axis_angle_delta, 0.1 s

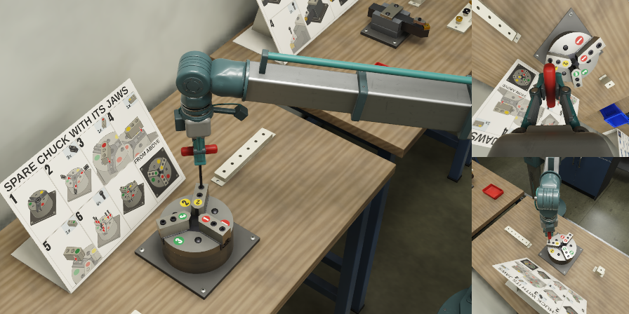R 536 -701 234, 0 0 -100, 71 70 0, 14. Base. Camera 1376 56 1390, -55 -43 -72, -61 79 -1

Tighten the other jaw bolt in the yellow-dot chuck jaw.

rotation: 0.00 0.00 1.00 38.5; gripper: 0.0
